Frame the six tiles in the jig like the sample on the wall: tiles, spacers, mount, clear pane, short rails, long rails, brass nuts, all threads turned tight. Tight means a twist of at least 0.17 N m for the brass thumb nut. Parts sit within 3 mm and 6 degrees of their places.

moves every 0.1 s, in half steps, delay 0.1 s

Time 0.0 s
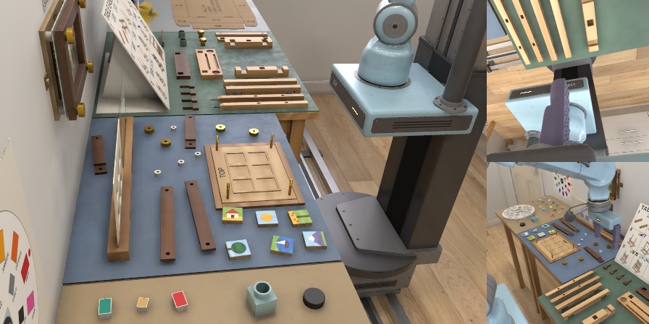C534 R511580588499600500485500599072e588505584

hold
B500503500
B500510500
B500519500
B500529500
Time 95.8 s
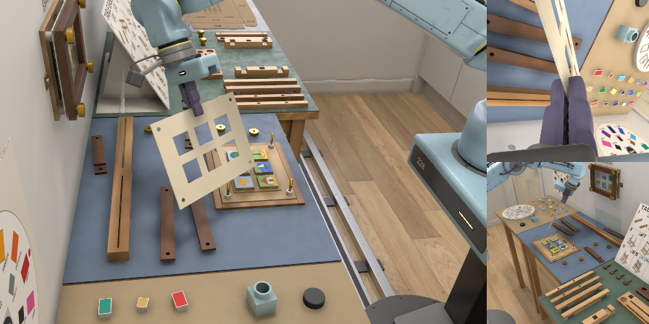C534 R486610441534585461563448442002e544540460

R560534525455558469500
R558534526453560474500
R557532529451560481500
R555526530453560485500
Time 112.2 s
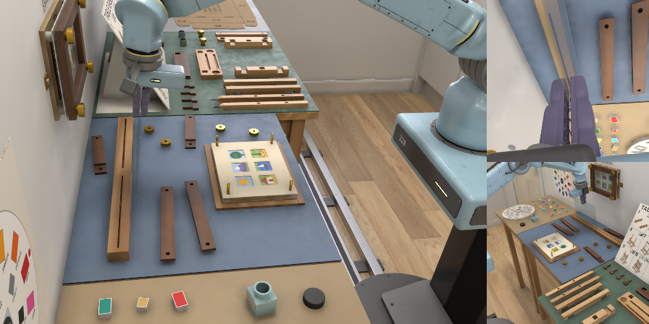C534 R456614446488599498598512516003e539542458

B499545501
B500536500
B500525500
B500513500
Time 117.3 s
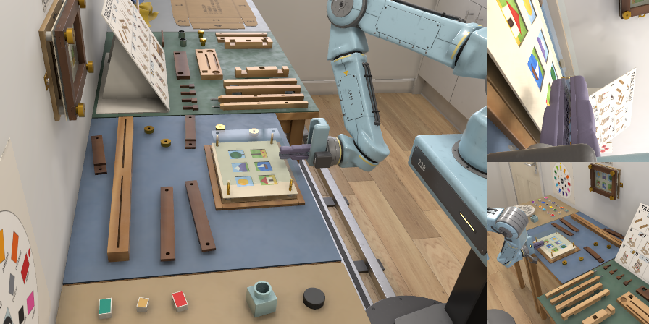C534 R528647470401499484501400499003e567581523

R500510500
R500512500
R500512500499500498500
R500512500500500496500
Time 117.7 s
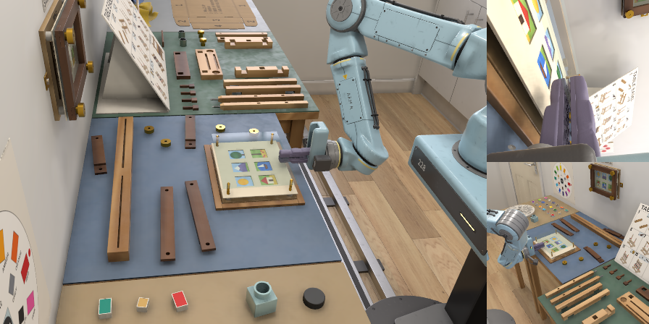C534 R528650470401499484501400499003e567584523

R500512500502500495500
R500508500
R500506500501500497500
hold
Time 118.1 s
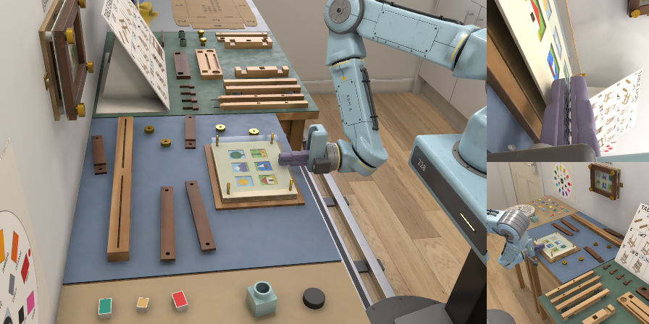C534 R528652470401501484499400499003e566584522

hold
hold
R501502502500500496500
R499502503500500494500
hold
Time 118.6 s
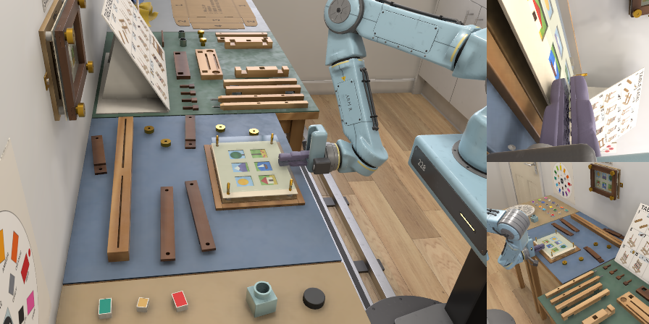C534 R528652470401503484497400499003e566584522

hold
R499500496500500500500
R500500496
hold
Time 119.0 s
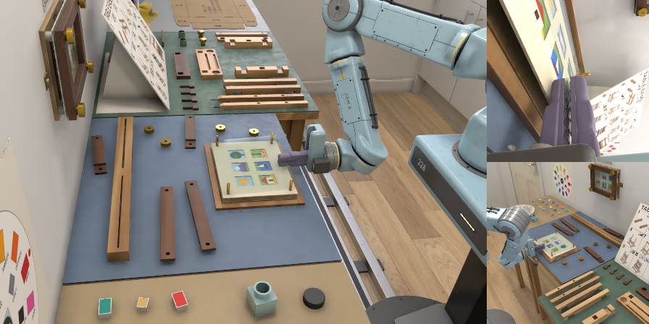C534 R528652470401505484495400499003e565582521

R503498501
hold
hold
R498500501
hold
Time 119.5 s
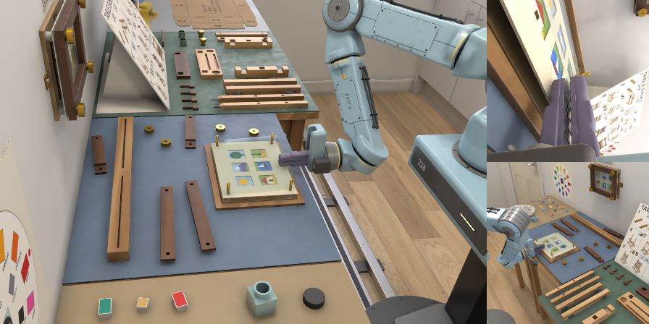C534 R528652470401505484495400499003e565582521

hold
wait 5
R500498500501500497500
R500498500502500495510
hold
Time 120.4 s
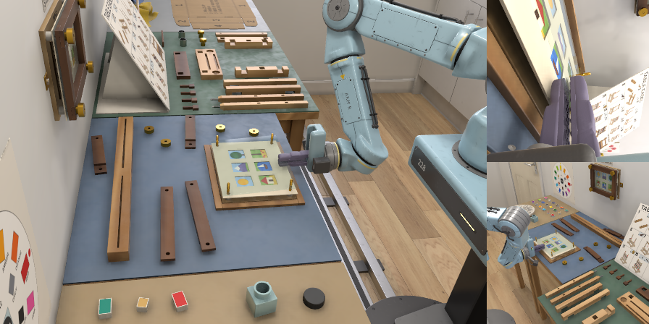C534 R528652470401506484494400498003e564582521

hold
hold
hold
hold
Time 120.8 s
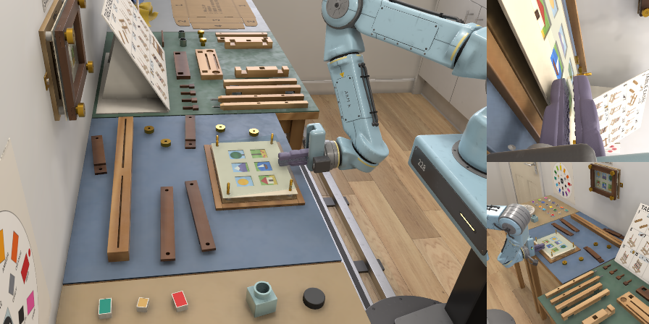C534 R528652470402508484493400498010e564580520

R501500502499500498500
R505500502501500491500
R510502503503500481500
R512502502506500472500
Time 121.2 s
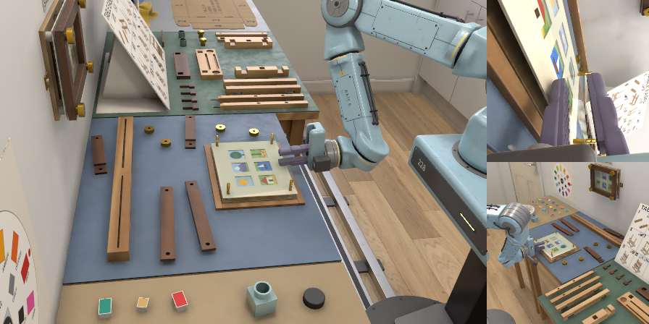C534 R528652470402510484490401498016e563578519

R511502500506500467500
R509502501505500465500e476428445
R507502501505502465500
R508504503505502470500
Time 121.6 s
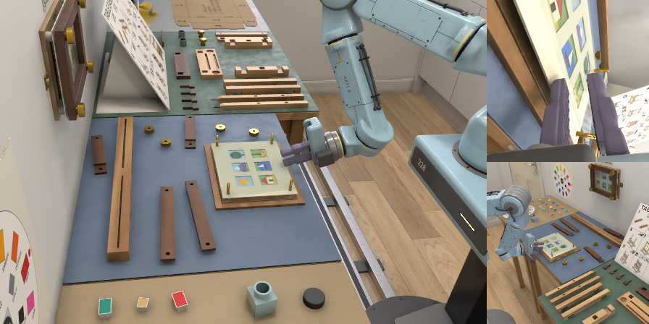C534 R530653470407533485468406494016e557564509

R509508501504500477500
R510512503504500483500
R507512501503500490500
R506508500500500496500
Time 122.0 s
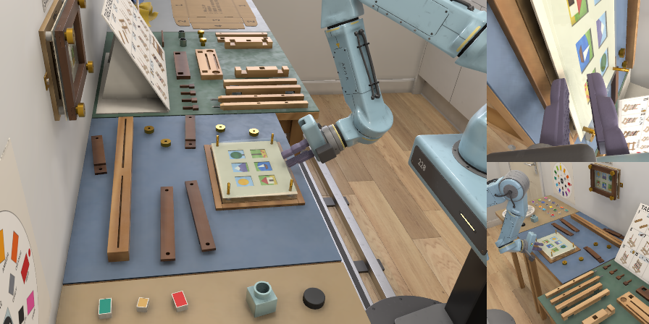C534 R532654471414550487451413491016e554554500

R509506501
hold
hold
R500500500
